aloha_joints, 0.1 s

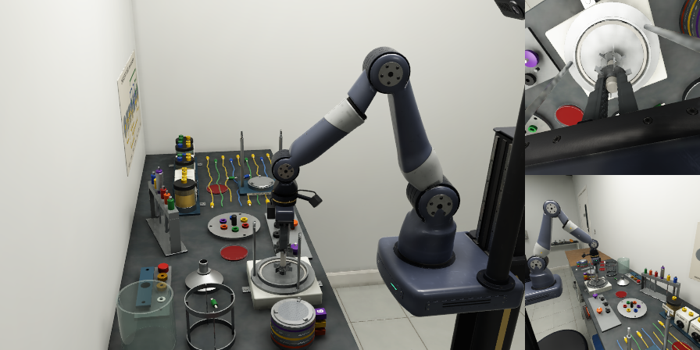R joints 8 30 101 1 49 0, 446 -49 999, 0 1 -100, 14 99 1, 15. Torso joints 581. Base. Camera 673 1135 1713, -13 -91 -39, -99 14 0
[0.131, 0.521, 1.771, 0.009, 0.847, 0.002, 0.14, 0.581, 0.000, 0.000, 0.000]

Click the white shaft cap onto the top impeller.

[0.131, 0.516, 1.772, 0.009, 0.851, 0.002, 0.00, 0.582, 0.000, 0.000, 0.000]
